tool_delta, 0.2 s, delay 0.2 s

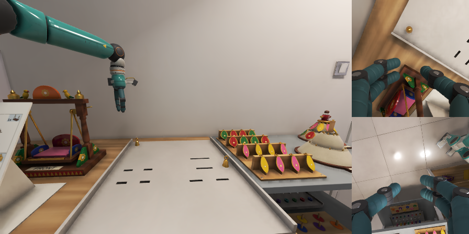R 466 -41 -207, 0 100 2, -100 0 9, 29, tips 0 -24 145, 12 23 146, -12 23 147. L -251 68 542, 2 100 1, 53 0 -85, 30, tips 0 24 145, 12 -23 146, -12 -24 146. Base. Head 46 11. Camera 287, 0 20 98, 100 0 0

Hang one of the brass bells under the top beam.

R500500500500500500501t500500500i500500500m500500500 L539496590501498504499t500500500i500500500m500500500 B500500500 E499500
